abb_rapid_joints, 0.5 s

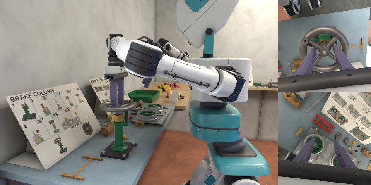R joints 127 68 -92 132 -81 96 44, 389 -270 1059, 42 -4 -91, 30 -94 18, 60. L joints 109 35 -88 97 -73 102 -124, 446 150 1022, 0 0 -100, 13 99 0, 54. Torso joints 303. Camera 225 902 1219, 17 -97 -18, -99 -17 -1
T_ROB_R: MoveAbsJ [127.3,68.2,-91.6,132.1,-81.0,96.1,43.9], vmax, fine, tool0;
T_ROB_R: g_MoveTo 60.4;
T_ROB_L: MoveAbsJ [109.3,35.3,-87.6,96.9,-72.5,101.5,-123.5], vmax, fine, tool0;
T_ROB_L: g_MoveTo 54.5;
Set_torso [303.2];

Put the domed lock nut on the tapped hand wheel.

T_ROB_R: MoveAbsJ [127.3,68.2,-91.6,132.1,-80.9,96.1,43.9], vmax, fine, tool0;
T_ROB_L: MoveAbsJ [112.7,33.5,-86.9,93.8,-69.9,104.2,-121.8], vmax, fine, tool0;
